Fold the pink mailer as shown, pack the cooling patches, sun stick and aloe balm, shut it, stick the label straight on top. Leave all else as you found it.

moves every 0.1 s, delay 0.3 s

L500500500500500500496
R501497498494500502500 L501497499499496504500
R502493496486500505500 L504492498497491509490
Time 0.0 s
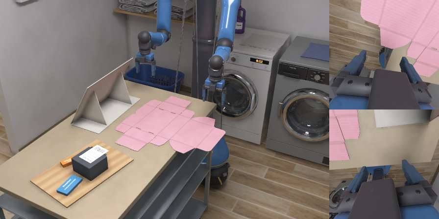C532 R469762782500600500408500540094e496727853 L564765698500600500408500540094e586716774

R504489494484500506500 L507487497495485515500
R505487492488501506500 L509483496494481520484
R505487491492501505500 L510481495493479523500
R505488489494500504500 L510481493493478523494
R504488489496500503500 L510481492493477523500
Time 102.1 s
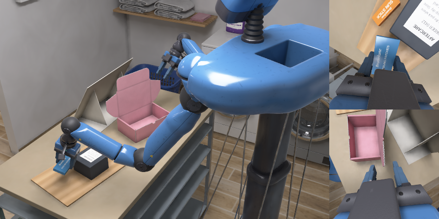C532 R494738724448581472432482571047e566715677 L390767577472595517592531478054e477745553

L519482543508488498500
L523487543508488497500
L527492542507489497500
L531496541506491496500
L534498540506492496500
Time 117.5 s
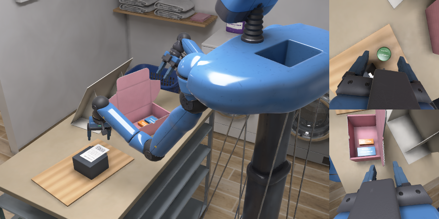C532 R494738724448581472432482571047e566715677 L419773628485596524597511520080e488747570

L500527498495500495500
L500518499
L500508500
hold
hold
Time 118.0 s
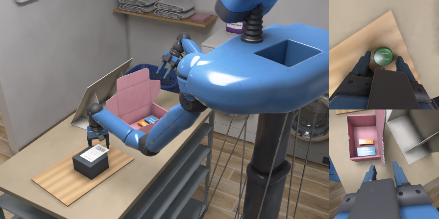C532 R494739724448581472432482571047e566716677 L419789626498599510598500519071e484743574

L501500500500500500460
L501500500500500500460
L500500500500500500460
L500500499500500500460
L500499499500500500460
L500499500500500500490
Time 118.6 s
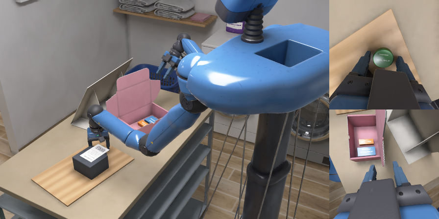C532 R494738724448581472432482571047e566715677 L419790626498599510598500519071e484743574

L500499500500500500490
L500500500500500500490
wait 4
L501486500504499506500
L504472502507499511500
L512464510510496511500
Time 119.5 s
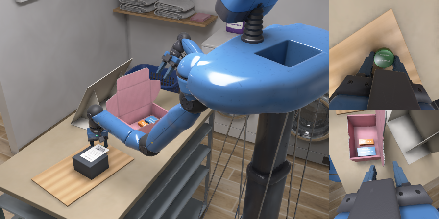C532 R494738724448581472432482571047e566715677 L419790626498599510598500519051e484743574

L520461519511493508500
L526464524509492504500
L528469527506491500500
L529473529505491498500
L530476531505490498500
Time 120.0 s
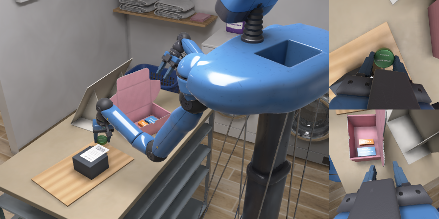C532 R494738724448581472432482571047e566715677 L423776631482596523596512526051e492748571

L533482531505489497500
L535489532504489495500
L535496533504489495500
L535503533503489495500
L534511532500489493500
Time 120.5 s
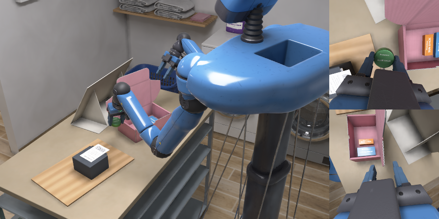C532 R494739724448581472432482571047e566715677 L440762647478593529589507545051e497748578

L531519530497490492500
L521531522495493493500
L510542512494497494500
L502548504493499494500
L499548500491500495500
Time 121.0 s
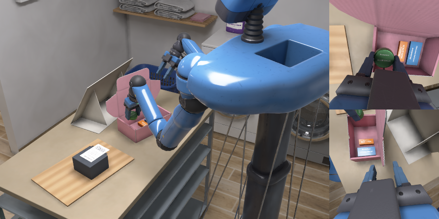C532 R494738724448581472432482571047e566715677 L459766665483595526578497563051e503745587

L499535499492500497500
L499520499494500499511
L500509499
hold
hold
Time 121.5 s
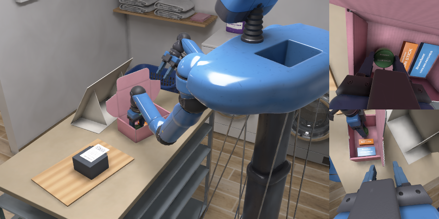C532 R494738724448581472432482571047e566716677 L461789669492599511575499566051e502741592

hold
hold
hold
hold
hold
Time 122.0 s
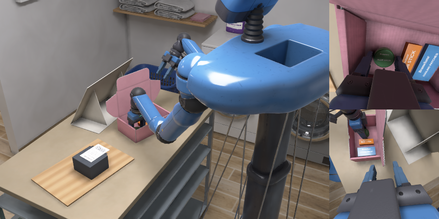C532 R494738724448581472432482571047e566715677 L461791668492599508575500566062e501741593

R501499500 L500486500504500500500
R502499500500501500500 L500470500508500502500
R503499500 L500459498509500503500
R504500500500501500500 L500453497509501504500
R503501500 L496451495509504506500
R503501500500501500500 L491454491508509507497
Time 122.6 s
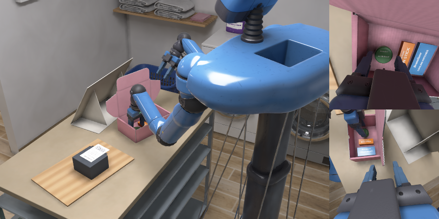C532 R494738725448581472433482572047e566716677 L461783669491598516575497566062e502742590

R501502500 L482460486509515510500
R500503499 L474466482510520512500
R499503498 L471467480508524512500
R498502498 L470466480506526511500
R498502499 L469466483505528511500
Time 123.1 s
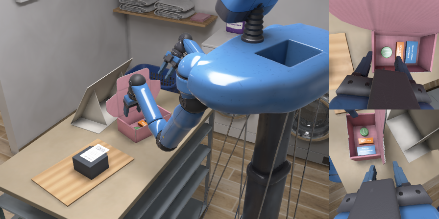C532 R496739725447581473434482573047e567717677 L455758663482592536586498551062e502745585

R498503500500501500500 L469467486505531512494
R498503500 L470471491505533512500
R498502499 L473478496506534512500
R499502499 L476486502506535512500
R499502499 L479494507506535511495
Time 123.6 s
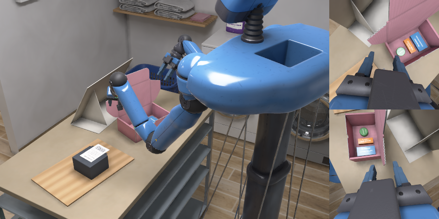C532 R495741724447581473435482573047e567718676 L439740654488583555599516499053e491744579

R499502499 L481501513503534507500
R498503499 L484508516500532503500
L493515516498523499500
R499501500 L501519514496512496500
R500500499 L504512508
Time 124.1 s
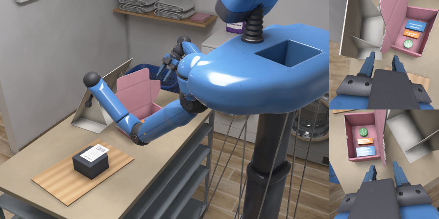C532 R494742724447581473435481573047e567718676 L426736658514577562574533441048e475734581

L502503502
hold
hold
R500500500 L500500500500500500500
L500500500
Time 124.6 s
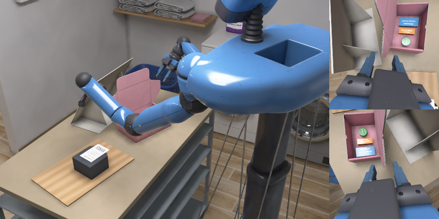C532 R493743724447581473435482573047e567718675 L426742663527579556564529429048e469725586

hold
R501500500
hold
R501499500
hold
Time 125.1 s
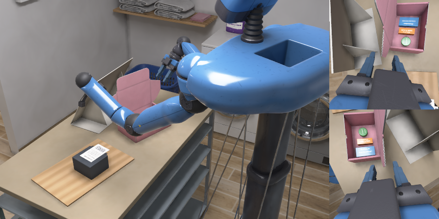C532 R493743724447581473435482573047e567718675 L426742663527579556564529429048e469725585

hold
R494510496499501499500 L504511507494501495500
R489519493497502498497 L507521513490501491496
R487520493496502497500 L508521514492500493500
R489516495496501497500 L507517510494500496474
R496509495495500495500 L506509503494500495500
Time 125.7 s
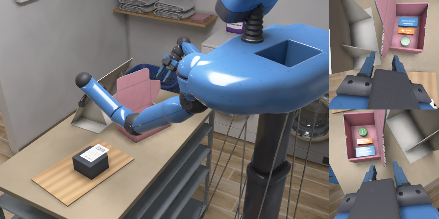C532 R493744723447581473435482574047e566719675 L426744663530580553564524427048e469724587

R502502495494500494460 L504502497493500494460
R503499495498500498460 L504500495497500498470
R504500495503501503470 L504499496503499503500
R505501495504503504500 L505501495505496504500
R505501495503506504500 L506501494505491503500
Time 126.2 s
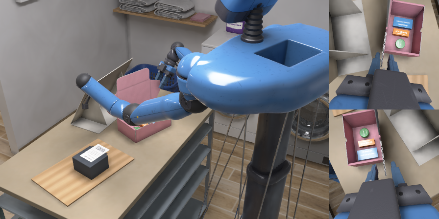C532 R489752720454582466435495576030e563714676 L430752667540582541566505425016e467716593

R506502492502516504500 L508502492505482501500
R508503488501526505500 L511503491505474500500
R507503485500532507500 L514504491506468499500
R506504483499534508500 L517505492508465498500
R503504481498536508500 L519505495508464497500
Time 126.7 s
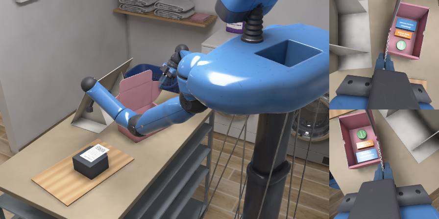C532 R491752717445580477446487583006e568727668 L433752665529580552576514437006e474730586

R499504482497537507500 L519505498507463496500
R496504483497537508500 L518505501508463495500
R495504484497537510500 L517505503509463496500
R493504484498536511500 L516506505510464497500
R492504486500534512500 L515506505512467498500
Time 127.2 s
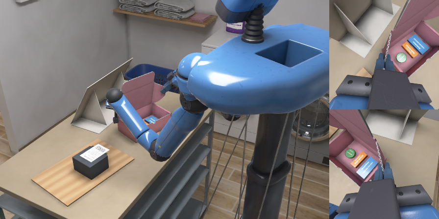C532 R495754709433573513504486599006e580749645 L440753660494572569599515492006e497750571

R493505488503529514500 L513507505514472500500
R495505489506523514500 L512507504515477503500
R499508490509514515500 L510510500516486507500
R503510492513506515500 L508512496516494511500
R506513493516501514500 L507515493516499514500
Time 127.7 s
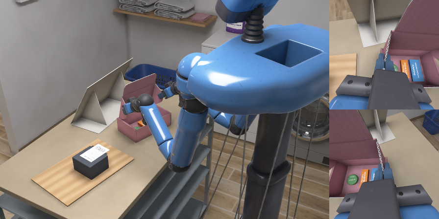C532 R492756700443558558570498571006e586755627 L449755662449558564579502561006e515757562

R507514493517499513500 L506516493515501515500
R506513494515498512500 L505516494513502514500
R504512496513498510500 L504514495511502511500
R501508497508498506500 L504510497507502507500
R500504498 L503506499
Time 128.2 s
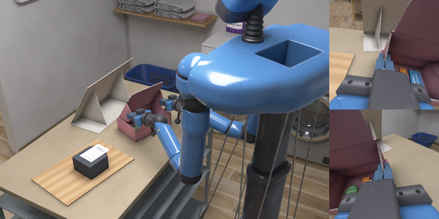C532 R494762696439525576578503562006e600759616 L453761659432524569571497571006e525759547

hold
hold
R500500500500500499512
hold
hold
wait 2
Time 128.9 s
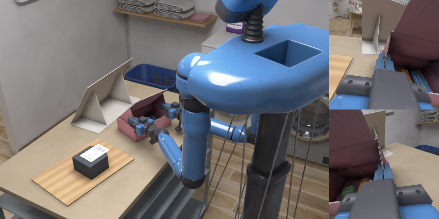C532 R495766694435509576576502565006e604759614 L454765658432508573573497568006e526760542

hold
R503499496
R514497482
R522491470502499499505
R517478466506497495500
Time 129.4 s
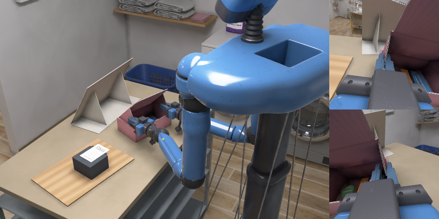C532 R495766694436509576576502565018e604759614 L454765658432508573573498568006e527760542

R507467467509495491507
R501462468510494489500
R499459470511494488503
R498459471512493487500
R496458471513492487504
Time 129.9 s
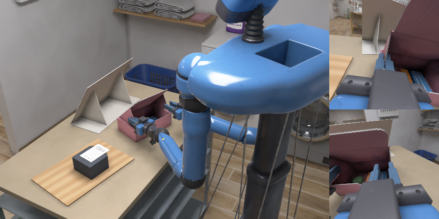C532 R502755678432508573572489568025e616759609 L455765658432508573573498568006e527760542

R495458471514492486500
R493458473515491484505
R489458476517490482500
R484460481520488479507
R478467492523487476500
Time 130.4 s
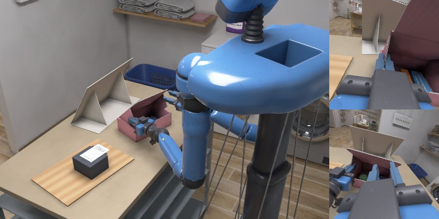C532 R501732661425510565555455570037e617759611 L455765658432508573573498568006e527760542

R473476503524486475506
R468488517524486475500
R465498528523486475504
R466505533521487477500
R470509533519489481500
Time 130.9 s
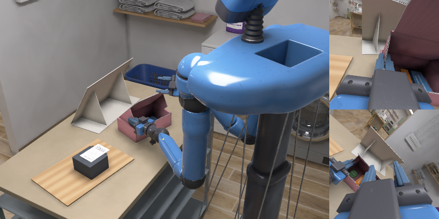C532 R489714656417520552511414551050e597759614 L455765658432508573573498568006e527760542

R479513526513493487500
R488514516508496492500
R495509507
R499503502501500499503
hold
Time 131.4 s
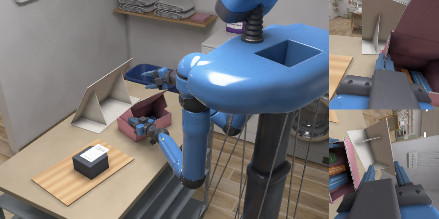C532 R474718671417533545473406520054e577753624 L455765658432508573573498568006e527760542

hold
hold
hold
hold
R506508494501501502500
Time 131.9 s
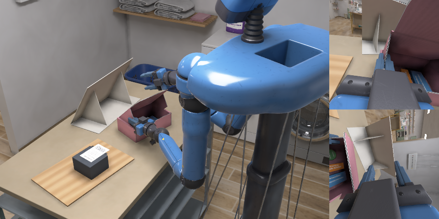C532 R473720673417534545470406516057e577753625 L455765658432508573573498568006e527760542

R513515487502501503500
R515518485502501504500
R514520486502500504500
R513523490
R512527495
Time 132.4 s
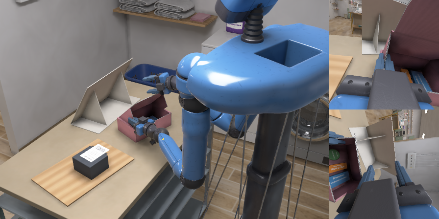C532 R476724669417531546473405515057e583755622 L455765658432508573573498568006e527760542

R507528499499500498500
R502528502498501496500
R497527505497501494500
R494526507497500493500
R492522510497500493500
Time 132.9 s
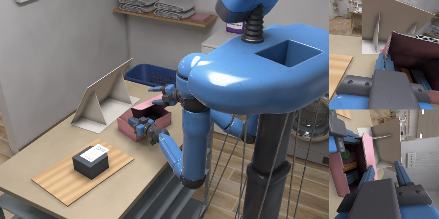C532 R482737665416529546475404514057e597759616 L455766658432508573573498568006e527760542

R491518511497500493500
R493512509497500494500
R496506506497500494500 L500499500
R499499502495501490500
R501493499493501486500 L500499500500500500512
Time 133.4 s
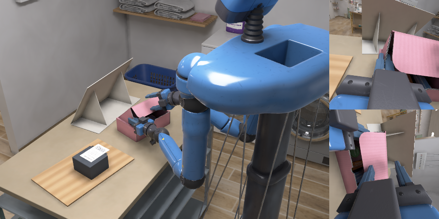C532 R478747669420540544465409520057e594758618 L455766658432509573573498568006e526760542

R499490499491500483500
R497490500490500482500 L502499497501501500514
R496494502491500485500 L513498485500501500500
R496498503493500488500 L523498473498502500506
R498499502496500492500 L519499474496505501500
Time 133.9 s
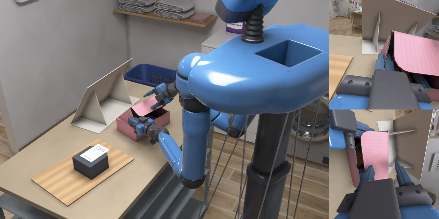C532 R478745669432563538445422531057e581755622 L455765658432509573573498569012e526760543

L509500481493507501500
L504500486492508501500
L503500487492509501500
L502500487492509501504
L502500487491509501500
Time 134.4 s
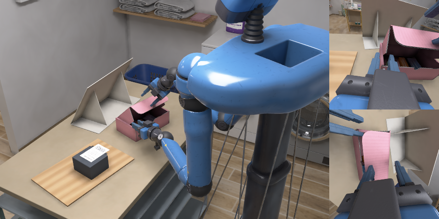C532 R477744669443576532434435537057e569749628 L462765648437514576577502564025e532758530

L502500488490510501500
L502501488490511501500
L501501488489512501504
L500501488486515501500
L498500487483519503505
